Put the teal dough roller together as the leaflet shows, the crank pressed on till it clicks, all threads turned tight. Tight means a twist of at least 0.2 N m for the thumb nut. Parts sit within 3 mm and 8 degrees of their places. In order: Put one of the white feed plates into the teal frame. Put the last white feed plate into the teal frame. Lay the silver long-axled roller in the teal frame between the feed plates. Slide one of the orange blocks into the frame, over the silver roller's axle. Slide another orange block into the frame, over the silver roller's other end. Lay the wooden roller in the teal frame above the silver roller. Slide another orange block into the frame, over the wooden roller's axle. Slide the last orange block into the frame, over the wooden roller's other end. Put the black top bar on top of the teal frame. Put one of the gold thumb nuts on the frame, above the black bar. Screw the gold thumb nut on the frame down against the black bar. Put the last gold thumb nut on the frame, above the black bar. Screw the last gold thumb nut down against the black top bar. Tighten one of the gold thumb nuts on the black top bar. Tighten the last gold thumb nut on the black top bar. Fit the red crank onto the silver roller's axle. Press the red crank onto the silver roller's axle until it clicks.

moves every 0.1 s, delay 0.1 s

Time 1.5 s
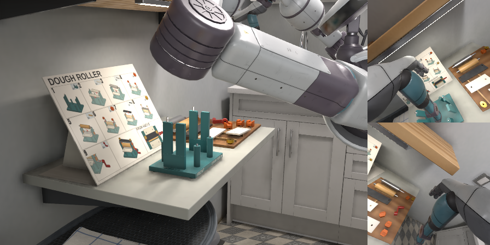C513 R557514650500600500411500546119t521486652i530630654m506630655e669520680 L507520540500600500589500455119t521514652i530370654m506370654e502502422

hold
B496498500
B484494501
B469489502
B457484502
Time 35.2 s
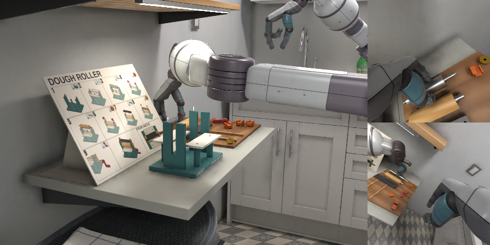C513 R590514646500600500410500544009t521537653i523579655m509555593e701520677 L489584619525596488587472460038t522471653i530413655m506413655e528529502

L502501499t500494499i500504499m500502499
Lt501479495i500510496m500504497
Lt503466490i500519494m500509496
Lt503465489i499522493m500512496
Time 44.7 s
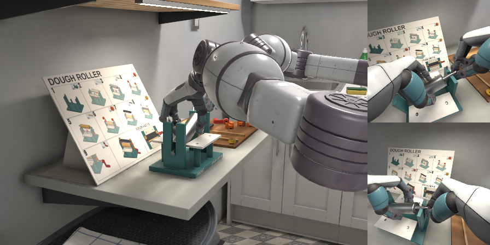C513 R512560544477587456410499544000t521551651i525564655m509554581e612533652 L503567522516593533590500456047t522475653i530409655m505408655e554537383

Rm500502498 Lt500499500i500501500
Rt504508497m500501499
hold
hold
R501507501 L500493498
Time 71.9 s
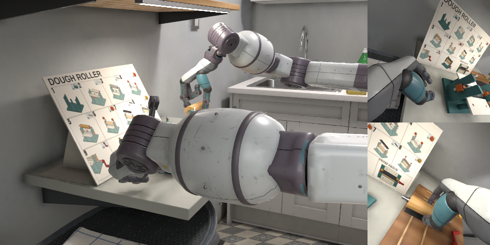C513 R511564589512599495411513543019t521531653i525584655m509556579e613543653 L480581473543551574590472467024t522464653i530420655m506420655e578541363

R522472444500500501500e482469484
R517470443e484445481
R510466444501500500500e481446475
R501463445e479446467 Le500500501
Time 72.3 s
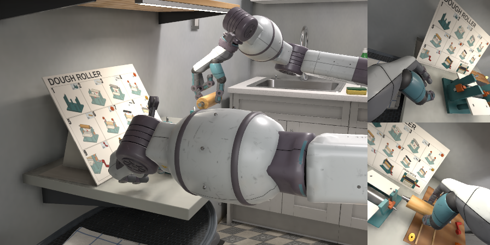C513 R520552565510599496411511544019t521531653i525584655m509556579e606529646 L479581473544551574590472467024t522464653i530420655m506420655e577541363

R488466447500500500500e475453459
R476467449500501501500e474462455
R470479449t506535489e476465452
R467492449500500501500e475474449
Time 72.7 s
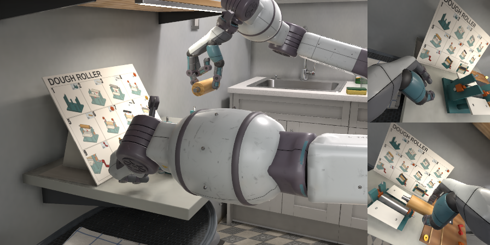C513 R513538542509599497411510544019t521531653i525584655m509556579e595509629 L480581473544551574590472467024t522464653i530420655m506420655e577541363

R470509451501500502500e475493454
R476523457e477507462
R484528472500500502500e485512478
R492524486
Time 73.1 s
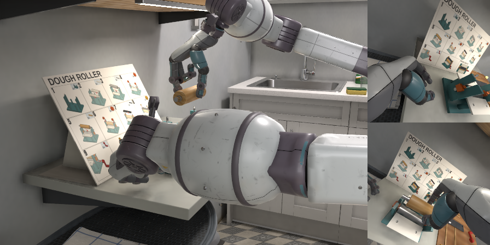C513 R501544521509600498411509544019t523531653i525584655m509556579e583505607 L479581473544551574590472467024t522464653i530420655m506420655e578541363

R498518496
R500513499
R500506500
hold
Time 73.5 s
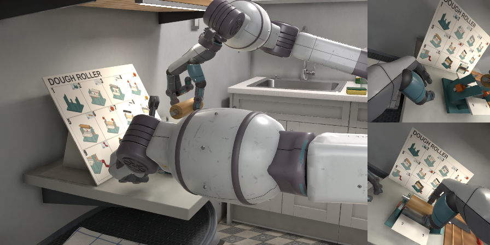C513 R501550520508600498411508544019t523531653i525584655m509556579e582508606 L480581473543551574590472467024t522464653i530420655m506420655e577541363

hold
hold
R501503502500503500500
R502508503500505500500
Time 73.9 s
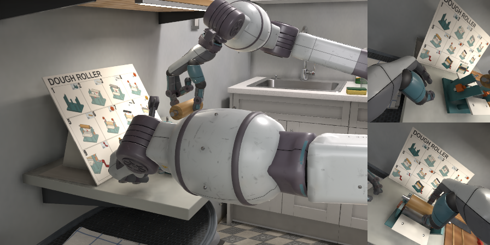C513 R501551520507600497411508545019t523531653i525584655m509556579e582508606 L480581473543551574590472467024t522464653i530420655m506420655e578541363

R501511502
R501513501501501499500
R501516500
R500518500502500499500t506535488e498504498
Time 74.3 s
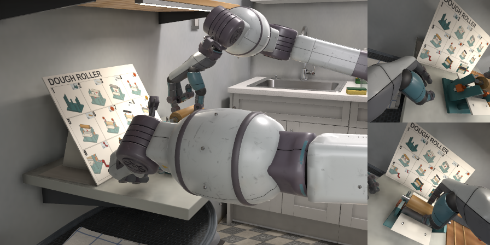C513 R501556521508600498413508548019t523531653i525584655m509556579e582510607 L480581473543551574590472467024t522464653i530420655m506420655e578541363

R500519500502500499500
R500517500502500499500
R500514500
R500508500
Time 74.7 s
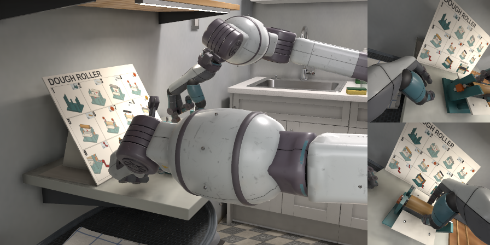C513 R501564521510600501413508549019t523531653i525584655m509556579e580513606 L480581473543551574590472467024t522464653i530420655m506420655e578541363

R499503500
R499500499
R499500498499501501500
R499501499
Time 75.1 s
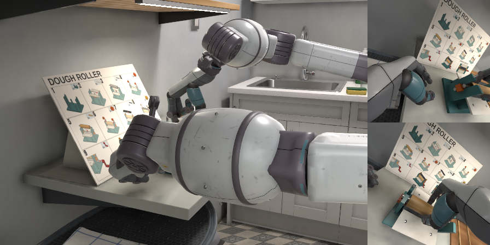C513 R501565521509600500413508548019t523531653i525584655m509556579e580515606 L480581473543551574590472467024t522464653i530420655m506420655e577541363

R500501500498500501500
R500501500
R500501501
hold
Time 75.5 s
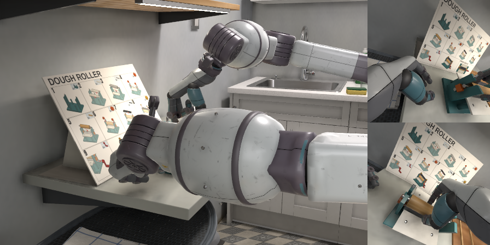C513 R501566521508600498413508548019t523531653i525584655m509556579e580516607 L480581473543551574590472467024t522464653i530420655m506420655e577541363

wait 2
Rt504527492i502475492
R500500500t501509498i500491498
Rt500499500i501500500
Ri500501500
Ri500501500
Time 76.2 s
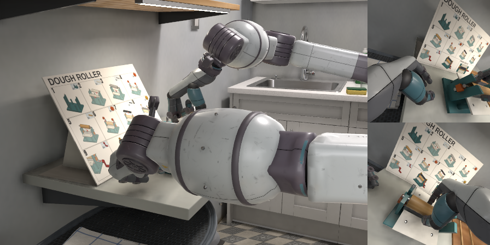C513 R501566521508600498413508548022t523528653i525585655m509556579e580516607 L480581473543551574590472467024t522464653i530420655m506420655e577541363

Rt501500500
Rt500498500i500502500
Rt500493500i499507500m500499504
Rt499491500i498511500m500498509
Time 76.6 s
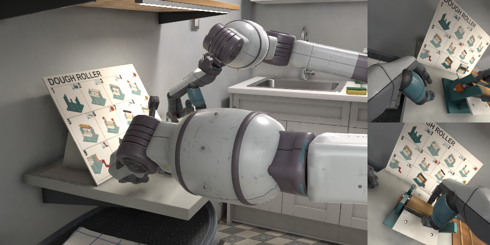C513 R501566521508600498413508549024t523527653i524587655m509556579e580516607 L480581473543551574590472467024t522464653i530420655m506420655e577541363

Rt499494500i498507500m500498509
Rt499499500i498502500m500499509
R500498500t499505500i499498500m500500507
R500487501i499495500
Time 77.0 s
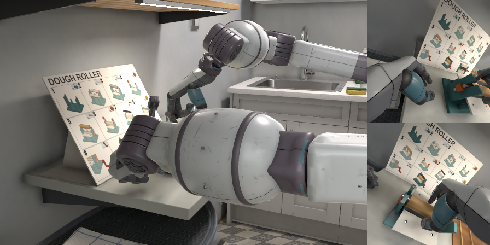C513 R501566521508600498413508549033t522521653i522595655m509554590e580516607 L480581473543551574590472467024t522464653i530420655m506420655e577541363

R502475503499500500500t500506499m500501501e504485501
R507463510498500501500t500513498i501488498m500500497e510479510
R513458521497501502500t500501500i500498500m500501500
R522465537497501503500i500501500m500500501
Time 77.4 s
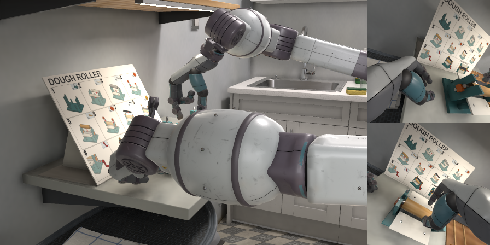C513 R503554524507600496413508549019t522531652i522586654m509554591e583510609 L479581473543551575590472467024t522464653i530420655m506420655e578542363

R529480550496500503500e534498555
R532490557496500503500e540504560
R534495558496501503500e544508559
R535499556496501503500t500499500e546514556
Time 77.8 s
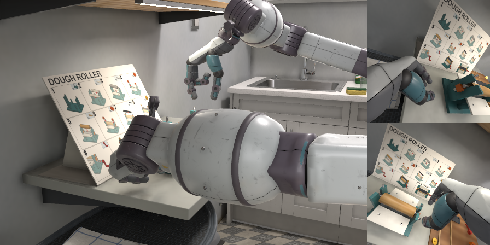C513 R515545545501600491413505549025t521527653i522590655m509554593e596508630 L480581473543551574590472467024t522464653i530420655m506420655e578542363

R535501556496501503500e550516553
R534504557496500502500e555517551
R534505557496500502500e559517547
R534505557496501503500e563520544
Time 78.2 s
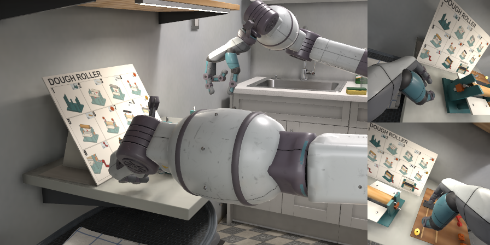C513 R530546569496599485413504549026t521526653i522590655m509554593e618515654 L480581473543551575590472467024t522464653i530420655m506420655e578541363

R535508556496501503500e566521538
R534509555496500503500e569521533
R534510554495500503500e572523528
R535515554495500503500e575523522
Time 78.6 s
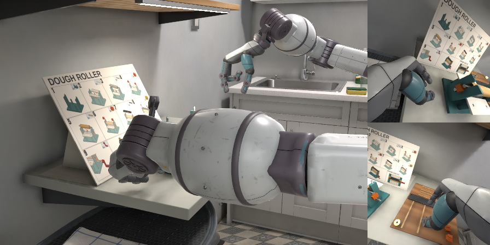C513 R545549593490597479413502550026t521526653i522590655m509554593e647524671 L480581473543551574590472467024t522464653i530420655m506420655e578541363

R534519553496501503500e577520517
R533524551496501503500
R532527549496500503500
R530530545496500503500
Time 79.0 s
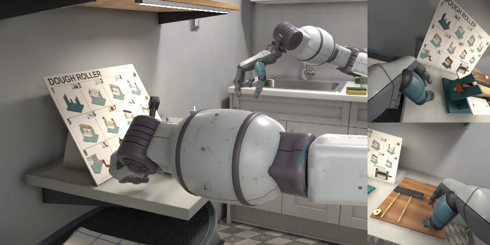C513 R559558616485595473414501550026t521526653i522590655m509554593e680534679 L480581473543551574590472467024t522464653i530420655m506420655e578542363

R526533538496501503500
R516531524497501502500
R507526510498500501500
R500519501
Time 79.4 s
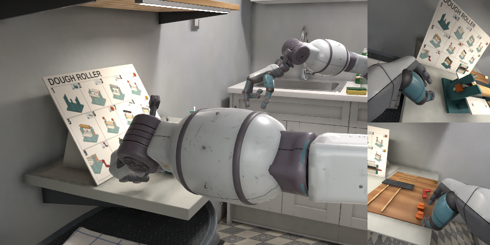C513 R569571630481593468414500551026t521526653i522590655m509554593e706540678 L480581473543551574590472467024t522464653i530420655m506420655e578542363

R498513498
R499506498
Re500497500
hold
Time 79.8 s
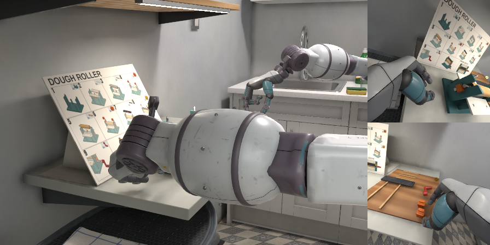C513 R568576629481593468414500550026t521526653i522590655m509554593e707542678 L480581473543551574590472467024t522464653i530420655m506420655e578542363

hold
R495510497501499500500t500502500i500499500
R491517494501497501500t500506500i500495500
R492519494t500509500i501492500
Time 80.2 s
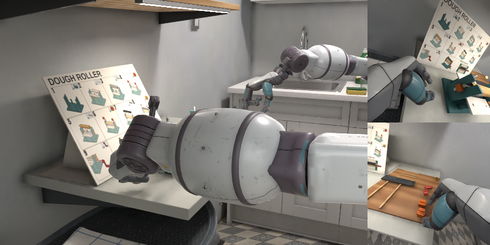C513 R567579628481593468413499549025t521527653i522590655m509554593e707541678 L480581473543551574590472467024t522464653i530420655m506420655e577541363

R496515495t500511500i501490500
R499511496t500500499i500499500
R500509497t501505499i501494499m500500499
R499508498t501513497i502487497m500500496
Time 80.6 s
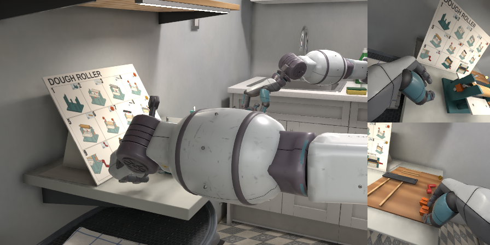C513 R565584626481593468412499548013t521535653i523582655m509554593e704543678 L480581473543551574590472467024t522464653i530420655m506420655e577541363

Rt502522494i503478494
Rt502521494i503480494m500500496
Rt502522493i503480493m500500496
Rm500500496
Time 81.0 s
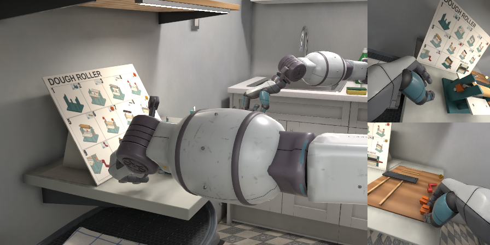C513 R565585626481593468412499548008t522538653i523578654m509555587e704544678 L480581473543551574590472467024t522464653i530420655m506420655e578541363

Rm500500496
R500498500m500500496
R500488499
R499475497501499499500m500500496
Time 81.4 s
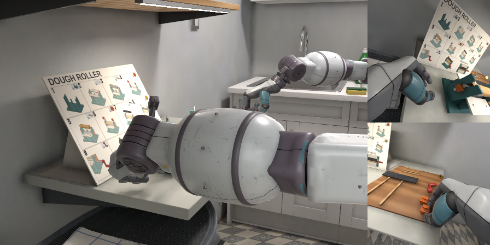C513 R565584626481593468412499548008t521538652i523578654m509555583e704544678 L480581473543551574590472467024t522464653i530420655m506420655e577541363

R493465487505495498500e477489503
R485461474509490496500e456484504
R477466459514485494500m500501498e433482502
R471472448517482493500e416482497
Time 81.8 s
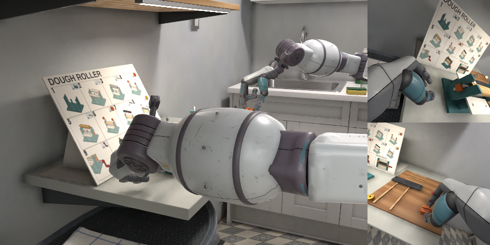C513 R561570618488596475408498539008t521538652i523578654m509555580e694539679 L480581473543551574590472467024t522464653i530420655m506420655e578541363

R468478443519481494500e412480491
R469480442519481496500e415475483
R471481442519481498500e420472476
R471482442519481499500e425472471
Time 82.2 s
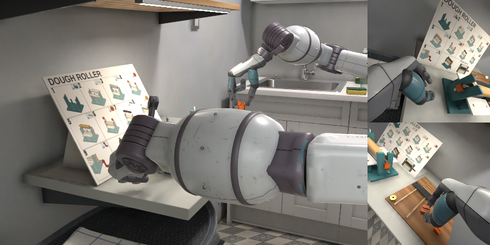C513 R548560595499600501401499511008t521538652i523578654m509556578e658530675 L479581473544551574590472467024t522464653i530420655m506420655e577541363

R471483442519481501500e430471466
R471483443519481503500e438469462
R472484443519481504500
R473482443518480505500
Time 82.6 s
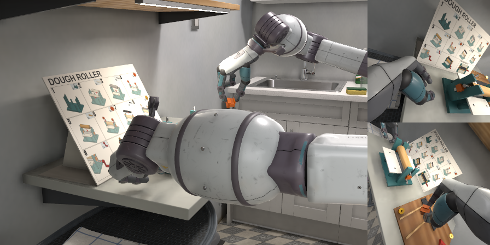C513 R535552571493595530402498481008t521538652i523578654m509556578e627517660 L480581473544551574590472467024t522464653i530420655m506420655e577541363

R473484444518481506500e455474456
R472483445517481508500e462473456
R473484445516480509500e467479458
R473486446516480510500e471483460
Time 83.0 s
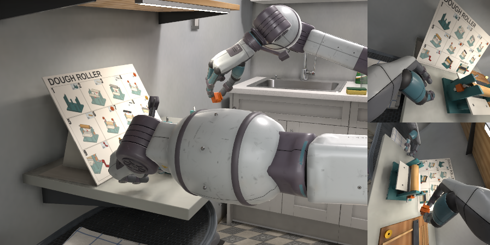C513 R522544547473583549411499454008t521538652i523578654m509556578e606505641 L480581473544551574590472467024t522464653i530420655m506420655e577542363

R472490447515481512500e474486461
R471493447514481513500e476491462
R470498447513480514500e478497465
R471504447512480514500e479504469
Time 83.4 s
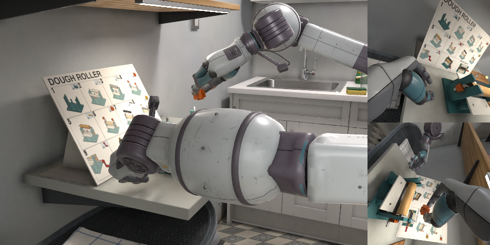C513 R507539520442560555431499428008t521538652i523578654m509556578e592498618 L480581473544551574590472467024t522464653i530420655m506420655e577541363

R473510451510481515500e481510474
R476516458508482514500e484515480
R483520471506486511500e488518489
R490520485503491508500e492520498
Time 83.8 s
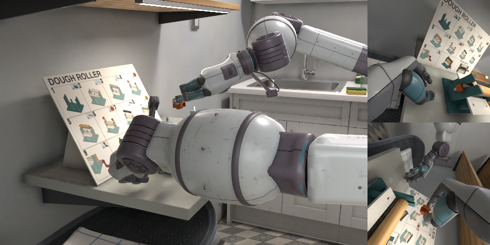C513 R497543502422542546449499414008t521538652i523578654m509556578e586501609 L480581473543551574590472467024t522464653i530420655m506420655e577541363

R496517495501495504500e496514502
R499513500
R500507501
hold
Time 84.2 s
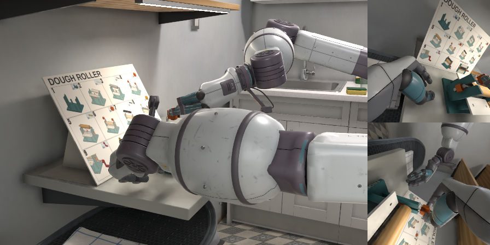C513 R495549500417537542454499411008t521538652i523578654m509556578e583507608 L480581473543551574590472467024t522464653i530420655m506420655e577541363

hold
hold
R499500500499500500500
R498501500498500500500
R499506500498500499500t504521493
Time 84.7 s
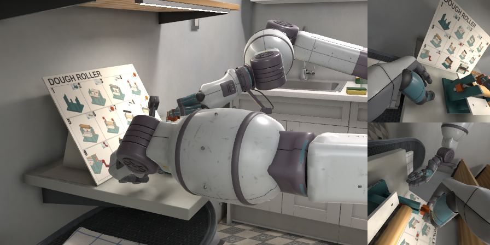C513 R495550500417537542454498411008t521538652i523578654m509556578e583508608 L480581473543551574590472467024t522464653i530420655m506420655e577541363

R500510501
R500513500499500501500
R500514500498500502500
R500512499498500501500
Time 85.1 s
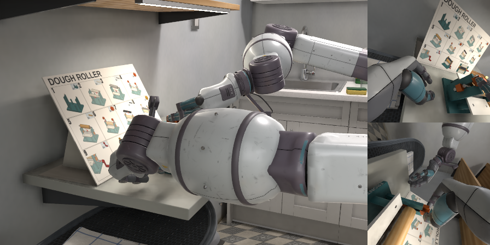C513 R494554500417538541454496411008t522538652i523578654m509556578e582512609 L480581473543551574590472467024t522464653i530420655m506420655e577541363

R500510499e499506501
R500508499e499502500
R500505499
hold
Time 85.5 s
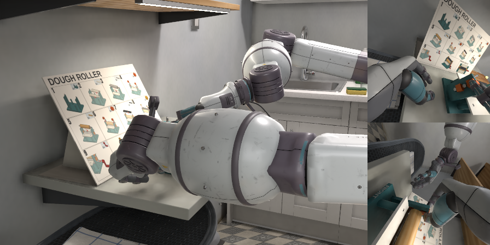C513 R494558500417538540454494411008t522538652i523578654m509556578e581515609 L480581473543551574590472467024t522464653i530420655m506420655e577541363

hold
R499501500
hold
R500500500t503516495i503485495
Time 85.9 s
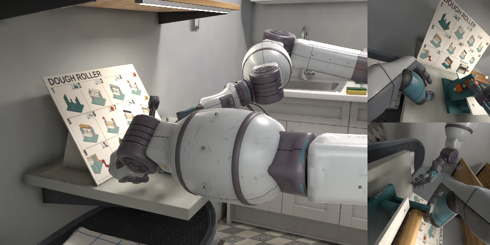C513 R494559500417538540454494411008t522538652i523578654m509556578e581516609 L480581473543551574590472467024t522464653i530420655m506420655e578541363

Rt501506499i501495499
R501500499t500499500i500501500
hold
Rt500499500
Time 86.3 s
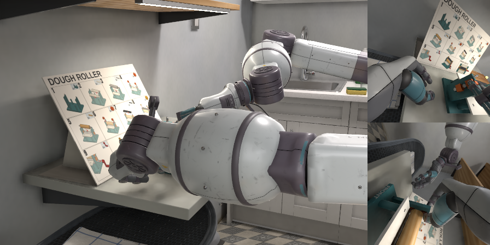C513 R495559500417538540454494411010t522537653i524579654m509556578e581516609 L480581473543551574590472467024t522464653i530420655m506420655e578541363

Ri500501500
Rt500498500i499503500
Rt500493500i499508500m500499504
Rt500492500i499507500m500499507
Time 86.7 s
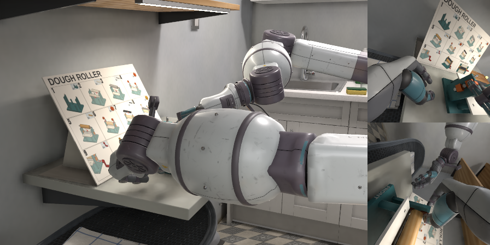C513 R495559500417538540454494411013t521535653i523581654m509556578e581516609 L480581473543551574590472467024t522464653i530420655m506420655e578541363

Rt500494500m500500507
R501499499t500498500i500501500m500500508
R510495496t500497500i499503500m500500507
R522491493499499500500t500493500i499506500m500500503
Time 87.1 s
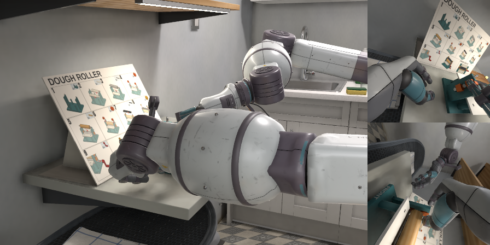C513 R495559499417538540454494411023t521528653i522588654m509555586e581516609 L480581473543551574590472467024t522464653i530420655m506420655e578541363

R534488498498496497500i499507500m500500503e509489512
R541489509498493494500e519481527
R539494527497488489500m500500503e535476549
R533499542495483484500e550479565
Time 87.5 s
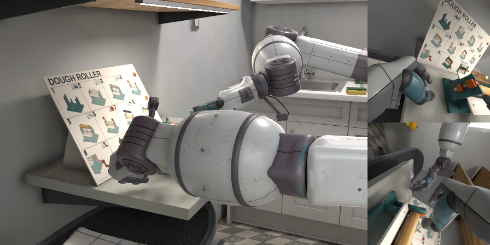C513 R508555499416542535459494409032t521522653i521595654m509554592e585511615 L480581473544551574590472467024t522464653i530420655m506420655e578542363

R526502546495483483500e554482563
R521503541497484485500e550481548
R517503536498485486500e548470534
R515503532498487486500
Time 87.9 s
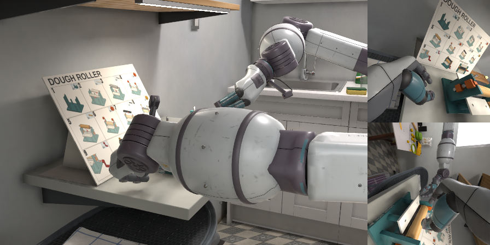C513 R521556516422561512482496402033t521521653i521595654m509555593e606503639 L480581474543551574590472467024t522464653i530420655m506420655e578541363

R513500528499490488500
R510500525499492491500e526481510
R507501523500492491500e517508518
R507502524500492491500e510530522
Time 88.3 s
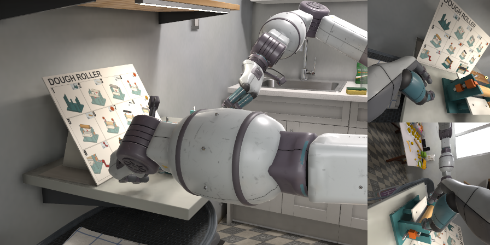C513 R528557527431573499497497400033t521521653i521595654m509555593e622490647 L480581473543551575590472467024t522464653i530420655m506420655e578541363

R508502524500491491500
R511505532502488488500
R515506542503484484500e508546521
R516508551504481482500e508537516
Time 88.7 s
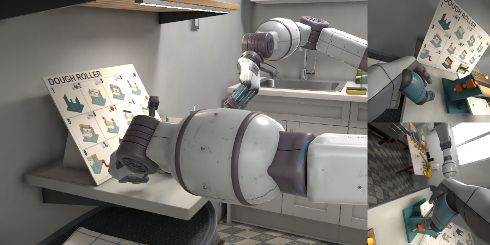C513 R532559538443582492512498401033t521521653i521595654m509555593e626506656 L480581473543551574590472467024t522464653i530420655m506420655e577541363

R515510557506478480500e501525507
R511511560508477479500e491515498
R508511561510478479500e486504492
R506511561513478480500e482498488
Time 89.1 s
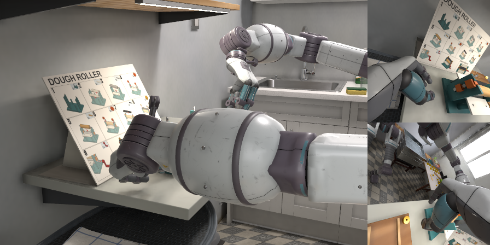C513 R540564562471595485541498409033t521521653i521595654m509555593e627518661 L480581473543551574590472467024t522464653i530420655m506420655e578541363

R507510561515477482500e477495484
R508509561516478483500e479487483
R509509560518478484500e482483483
R510509559519478486500e485485485
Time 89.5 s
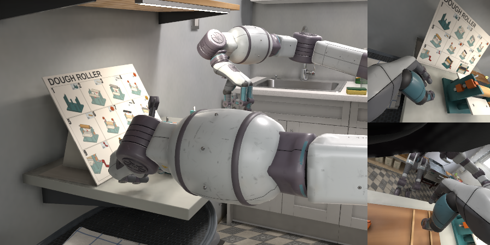C513 R545568589500600499569499427033t521521653i521595654m509555593e620517656 L480581473543551574590472467024t522464653i530420655m506420655e578541363

R510509555519479487500e490477485
R509509547517483490500e493470485
R507508534514488494500e496474488
R506509522509492496500e497482491
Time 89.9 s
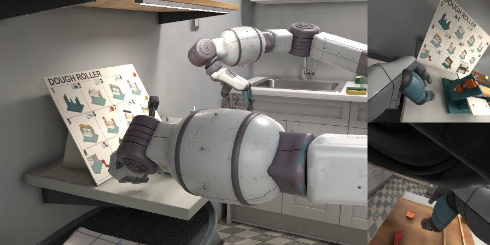C513 R550572613514596525587500451033t521521653i521595654m509555593e616508650 L479581473543551574590472467024t522464653i530420655m506420655e578541363

R504510512505496498500e498489494
R501509506e499495497
R500505503e500498499
hold
